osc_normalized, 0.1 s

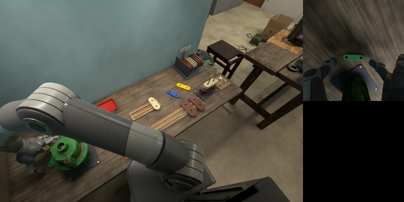R 399 570 64, 1 -1 -100, 90 -43 2, 94, tips 0 -60 176, 30 124 158, 0 57 178, -30 123 159. Base. Head -23 55. Camera 7 129 853, 53 -22 -82, -39 -92 0

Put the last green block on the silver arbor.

[-0.002, -0.018, -0.046, 0.000, 0.000, 0.000, -0.23, 0.000, 0.000, 0.000, 0.000, 0.000, 0.000, 0.000, 0.000, 0.000, 0.000, 0.000, 0.000, 0.000, 0.000, 0.000, 0.000, 0.000]
